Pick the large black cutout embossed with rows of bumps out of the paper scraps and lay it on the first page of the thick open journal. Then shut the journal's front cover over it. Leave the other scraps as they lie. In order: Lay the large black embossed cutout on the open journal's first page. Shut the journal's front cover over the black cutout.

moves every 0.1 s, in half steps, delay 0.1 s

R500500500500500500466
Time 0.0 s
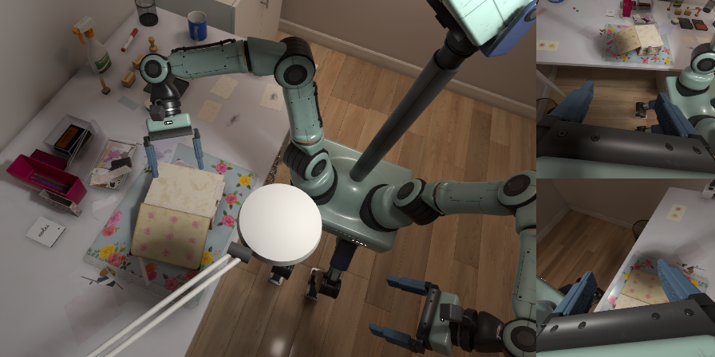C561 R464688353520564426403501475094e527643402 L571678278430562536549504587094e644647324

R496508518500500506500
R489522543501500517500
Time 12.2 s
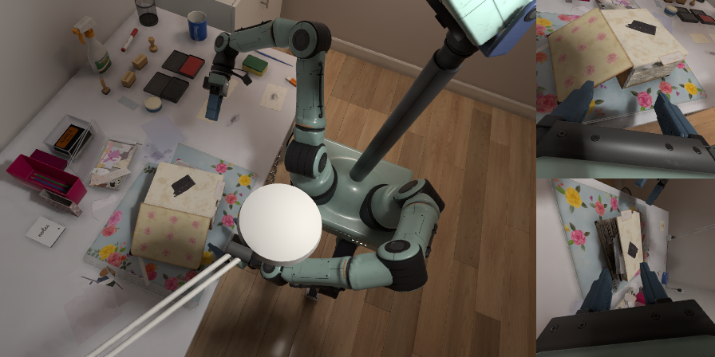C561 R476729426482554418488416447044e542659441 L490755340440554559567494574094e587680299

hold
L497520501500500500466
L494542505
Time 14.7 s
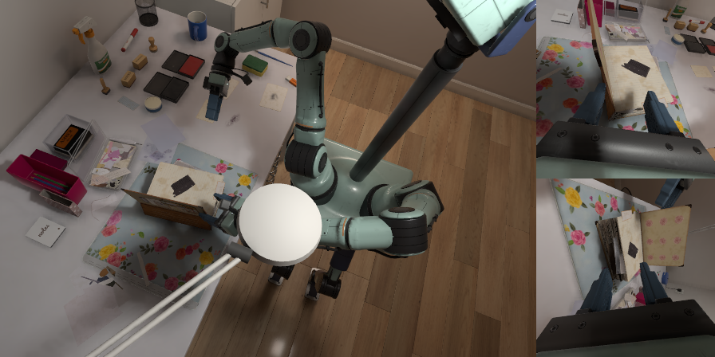C561 R476729426482554418488416447044e542659441 L479734356430555545552497585060e584666315

L480498571467518523500
L485508567465520525500
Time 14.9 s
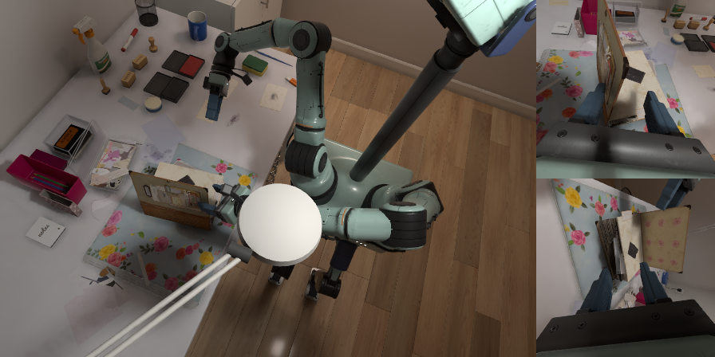C561 R476729426482554418488416447044e542659441 L477732362428554544556508583060e582666317

L495520561465522525500
L503526558465522525500
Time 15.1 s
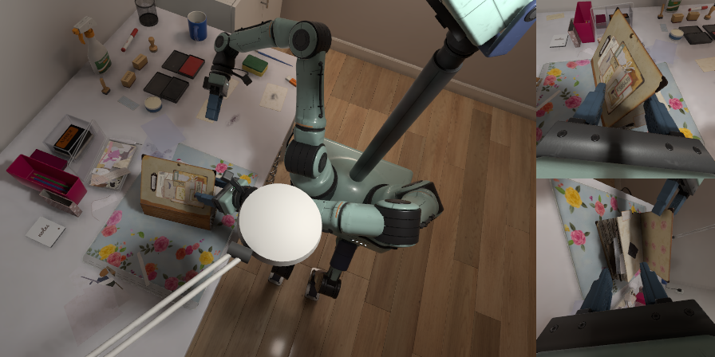C561 R476729426482554418488416447044e542659441 L476733367427553542559518579060e581667317

L506532554467522523500
L505534550470520522500
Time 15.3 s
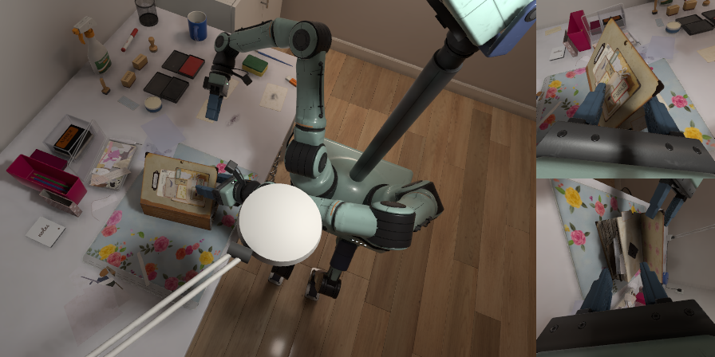C561 R476729426482554418488416447044e542659441 L476735372426552542562531572060e578670316

L505534544475520519500
L506534535478516518500
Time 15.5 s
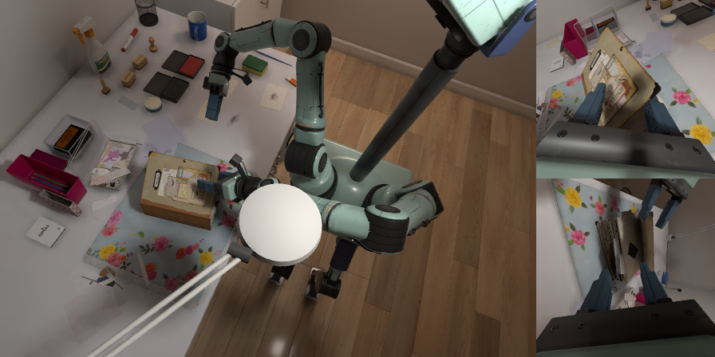C561 R476729426482554418488416447044e542659441 L477739378425551542564544563060e575675315

L504532527483514515500
L506526521486510512500
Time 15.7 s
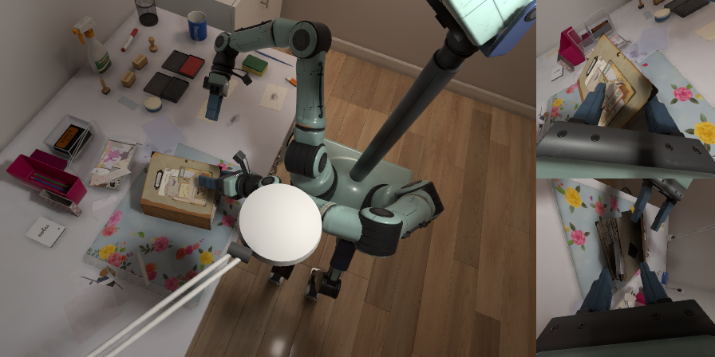C561 R476729426482554418488416447044e542659441 L477742381424550542565552556060e573678314

L515516511
L527504502
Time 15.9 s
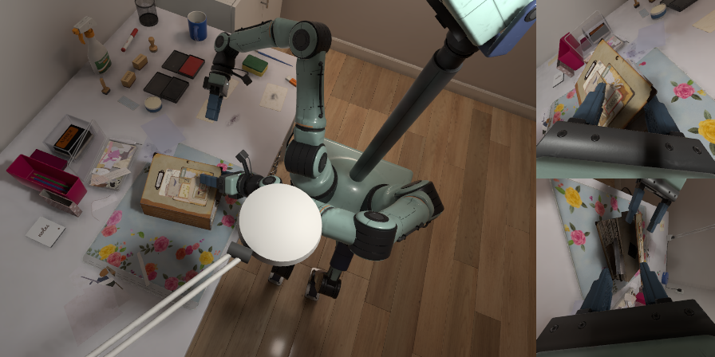C561 R476729426482554418488416447044e542659441 L478744382424549542564556552060e572680314

L536500492
L542496488
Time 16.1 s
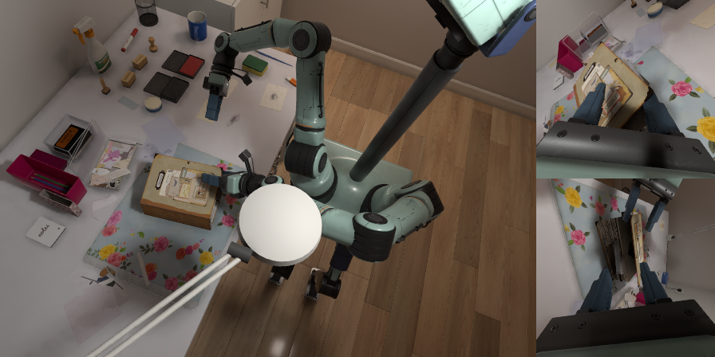C561 R476729426482554418488416447044e542659441 L480744382424549542564557551060e573679312

L548488486
L557478480
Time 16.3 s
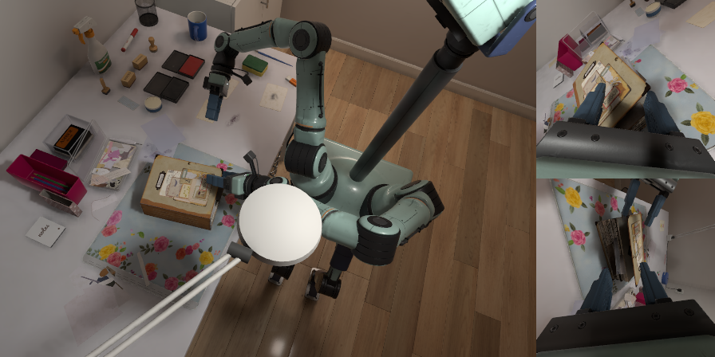C561 R476729426482554418488416447044e542659441 L483744382424549542564557551060e574679311

L558460474
L555444467
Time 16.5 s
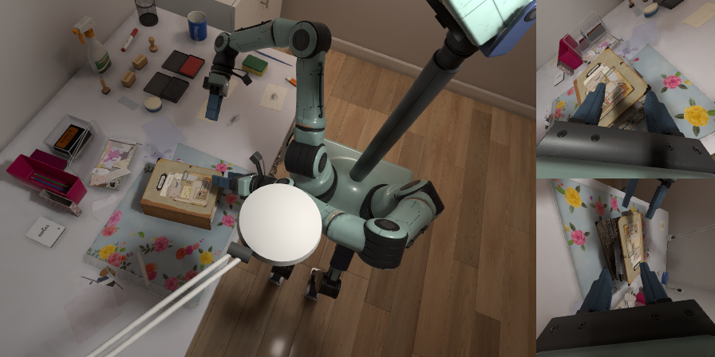C561 R476729426482554418488416447044e542659441 L488743380423549542564557551060e578677309

L544436466
L534442471
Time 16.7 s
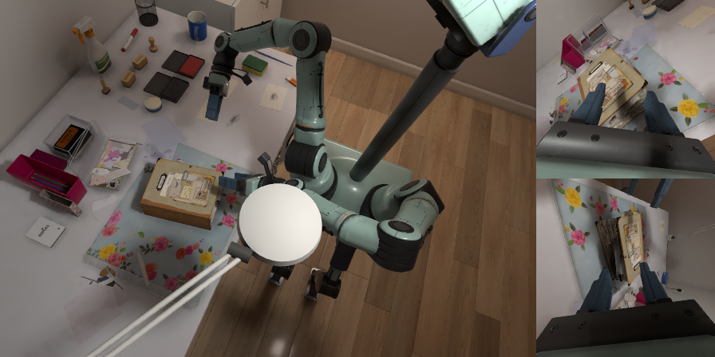C561 R476729426482554418488416447044e542659441 L494736377423549542564557551060e588670307

L521462481
hold
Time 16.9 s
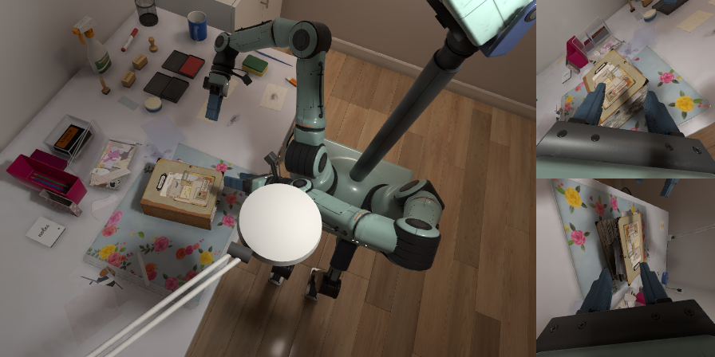C561 R476729426482554418488416447044e542659441 L497731374423549542564557551060e592666307

L501496498
hold
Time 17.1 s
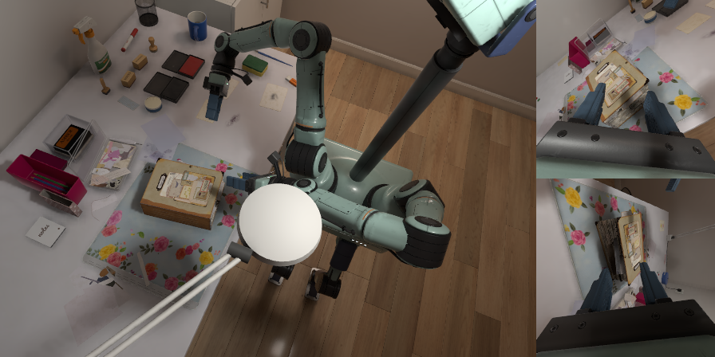C561 R476729426482554418488416447044e542659441 L497730373424549542565557551060e593666307

hold
hold
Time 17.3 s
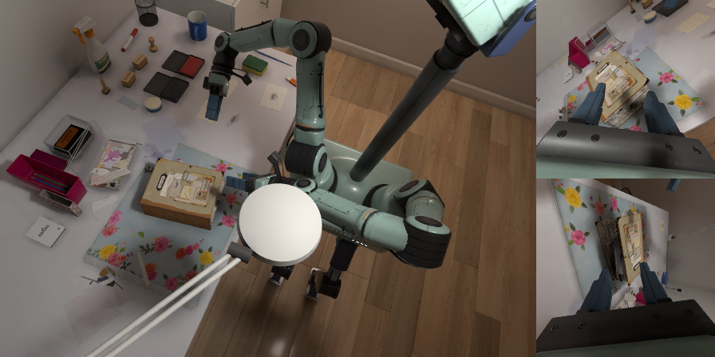C561 R476729426482554418488416447044e542659441 L497730373424549542565557551060e593666307

hold
hold
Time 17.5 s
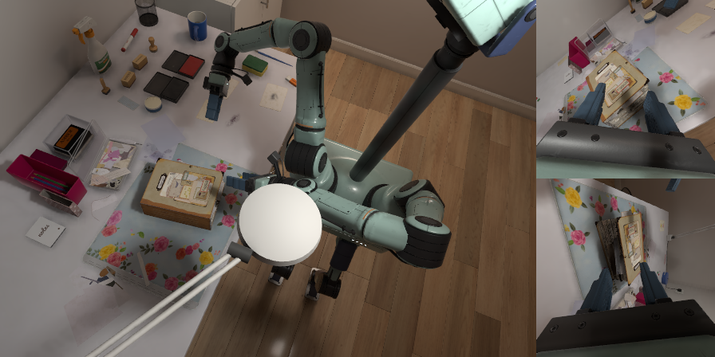C561 R476729426482554418488416447044e542659441 L497730373424549542565557551060e593666307

hold
hold
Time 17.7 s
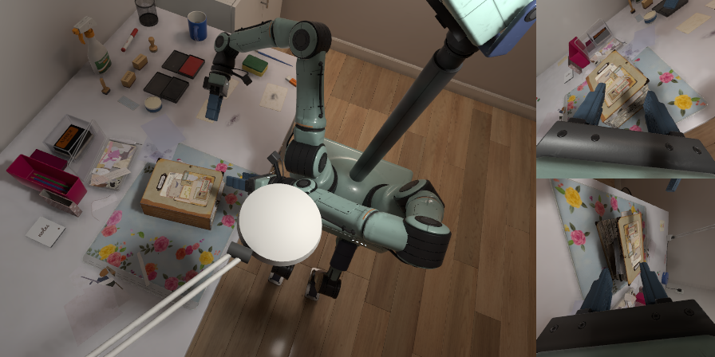C561 R476729426482554418488416447044e542659441 L497730373424549542565557551060e593666307

hold
hold
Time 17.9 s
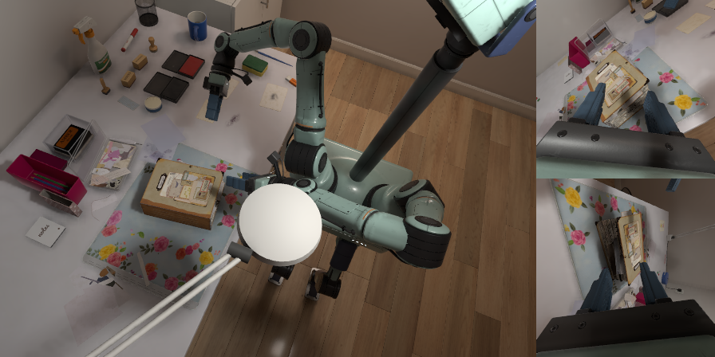C561 R476729426482554418488416447044e542659441 L497730373424549542565557551060e593666307

done
